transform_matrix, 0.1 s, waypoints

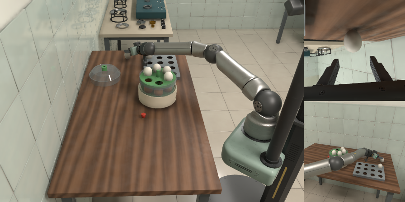R 932 -105 81, 89 -24 -39, 27 96 0, 62. Base. Camera -155 1086 872, 49 -64 -60, -79 -61 0
matrix: -0.378 0.266 0.887 0.932 0.107 0.964 -0.243 -0.105 -0.920 0.003 -0.393 0.081; gripper: 0.062
base: 0.000 0.000 0.000

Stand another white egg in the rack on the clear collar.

matrix: -0.383 0.264 0.885 0.944 0.102 0.965 -0.243 -0.108 -0.918 -0.003 -0.396 0.063
